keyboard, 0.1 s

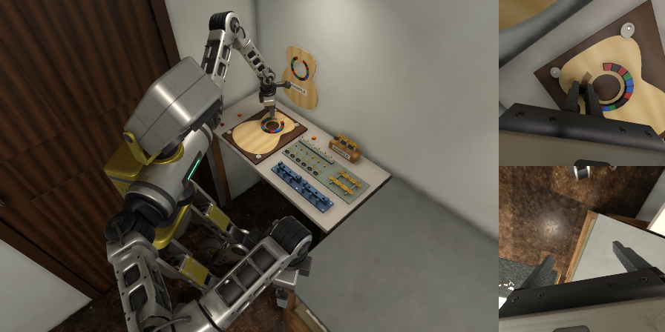R 38 729 265, 0 100 0, 31 0 95, 110. L 36 907 1091, 11 99 8, -5 9 -100, 13. Base. Camera 950, -6 76 65, 100 8 0

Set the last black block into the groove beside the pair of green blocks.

L> d1 f2 s1 x13
